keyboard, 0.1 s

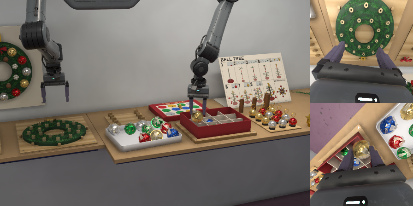R 199 680 1909, 0 100 0, -99 0 13, 47. L -458 639 1952, 0 100 0, -98 0 -18, 94. Base. Camera 818, 0 32 95, 100 0 0

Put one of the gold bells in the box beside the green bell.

R> d22 w8 q1 x10
